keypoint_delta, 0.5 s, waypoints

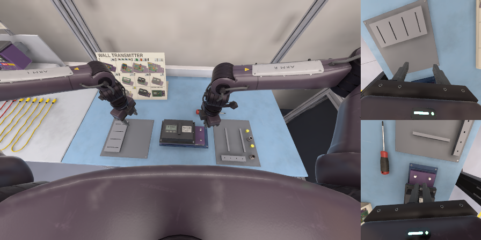R 131 536 281, 1 100 0, 20 0 -98, 8. L -263 557 325, 0 100 0, 41 0 91, 64. Base. Head 0 60. Camera 691, 0 87 49, 100 0 0

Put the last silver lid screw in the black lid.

R456530553500501493497501508 L501500500499500500498500500 B500500500
